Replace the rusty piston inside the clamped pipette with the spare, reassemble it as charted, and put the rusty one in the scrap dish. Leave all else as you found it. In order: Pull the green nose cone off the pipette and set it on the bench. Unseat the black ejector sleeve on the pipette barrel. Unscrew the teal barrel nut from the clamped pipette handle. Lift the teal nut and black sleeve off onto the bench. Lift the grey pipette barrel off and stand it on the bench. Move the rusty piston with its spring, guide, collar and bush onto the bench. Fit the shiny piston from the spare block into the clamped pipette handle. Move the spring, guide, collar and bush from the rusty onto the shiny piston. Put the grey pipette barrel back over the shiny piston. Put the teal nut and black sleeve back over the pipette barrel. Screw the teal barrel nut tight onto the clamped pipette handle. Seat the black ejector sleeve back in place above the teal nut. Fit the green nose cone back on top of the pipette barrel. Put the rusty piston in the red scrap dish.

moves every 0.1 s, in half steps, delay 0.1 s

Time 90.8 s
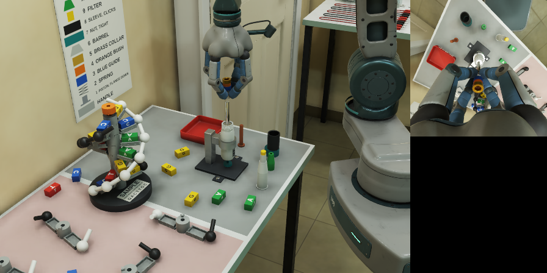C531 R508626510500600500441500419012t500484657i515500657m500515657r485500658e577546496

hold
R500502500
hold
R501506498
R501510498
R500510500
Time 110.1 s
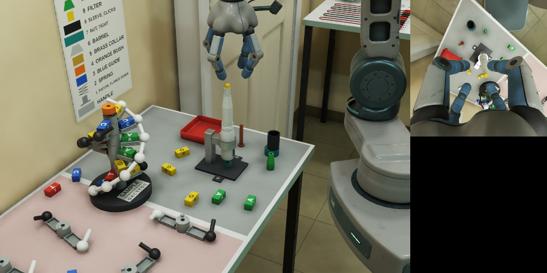C531 R512614517500600500436500423056t500463658i538500657m500538657r462500657e581546496

R583548541500520500500
R578572523500520500500
R562590507501520498500
R548600500501520498500
R530606498500520500500
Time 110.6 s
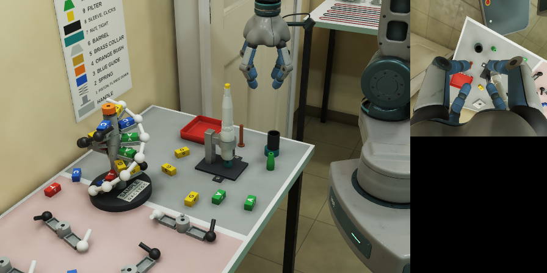C531 R532629527500600500423500436056t500463658i538500657m500538657r462500657e594545494

R520604499500520500500
R510584499500516500500
R503558499500510500500e480508520
R500530500
R503510499502502501500
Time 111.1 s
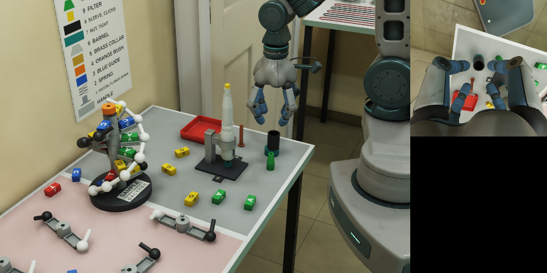C531 R537653527501600500414500448056t500463658i537500657m500538657r462500657e589546498

hold
hold
R500520500
R500544500
R500558500
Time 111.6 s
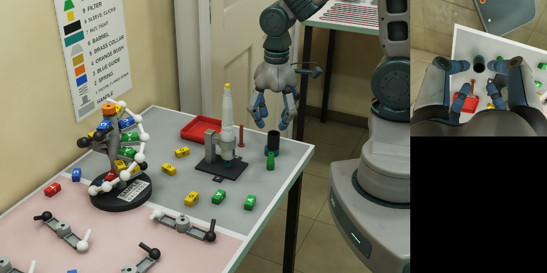C531 R538656527500600500414500449056t500463658i537500657m500538657r462500657e588547499

R500562500
R501562498
R500560500
R500550500
R500536500
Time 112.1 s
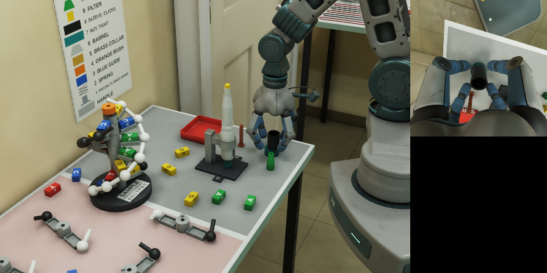C531 R537672527500600500414500449056t500463658i537500657m500538657r462500657e577550505

R500518500
hold
hold
hold
Rt500506500i496500500m500495500r505500500
hold
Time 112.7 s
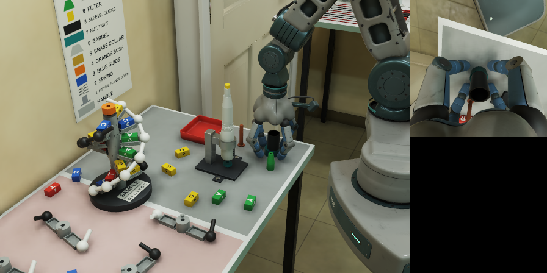C531 R538677527500600500414500449056t500463658i537500657m500538657r462500657e573552507

Rt500506500i496500500r505500500
Rt500506500i496500500m500495500r505500500
Rt500506500i496500500m500495500r505500500
Rt500506500i496500500r505500500
Rt500506500i496500500m500495500r505500500
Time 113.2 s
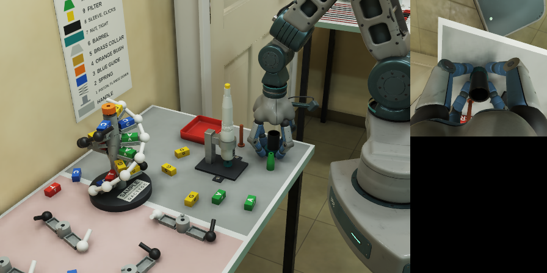C531 R538677527500600500414500449039t500472658i532500657m500531657r469500657e573552507

Rt500501499i496500500m500500501r505500500
Rt500500499i496500500m500500499r505500500
Rt500505498i497500499m500495498r503500499
Rt500511496i489500495m500485494r511500495
Rt500516494i480500491m500478491r519500490
R500488500t500516493i478500490m500475489r522500489
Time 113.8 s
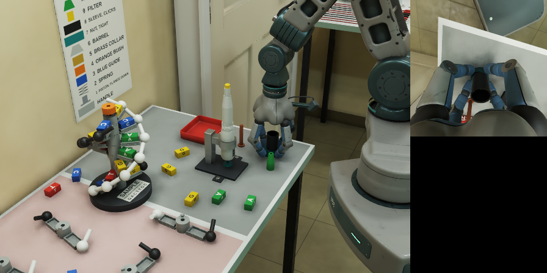C531 R538677527500600500414500449034t500476657i528500657m500529657r474500658e573552507

R500466500i479500490
R500440500500484500500
R500418500500454500500
R498402499500428500500
R498392499498414499500
